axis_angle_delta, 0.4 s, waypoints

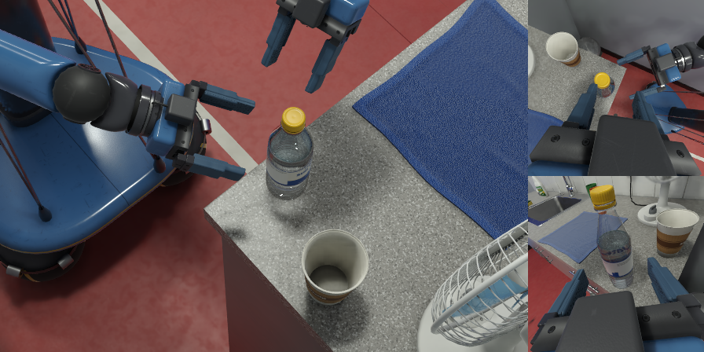R 573 56 128, 70 62 -34, 66 -75 0, 94. L 593 130 265, 15 -58 -80, -97 -24 -1, 56. Camera 984 -290 1232, -29 28 -92, 66 75 2

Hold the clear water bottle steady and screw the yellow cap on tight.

right position: 0.2 0.0 -0.1; rotation: 0.73 -0.14 0.67 0.1
left position: 0.3 0.0 -0.2; rotation: -0.04 0.96 -0.29 0.2
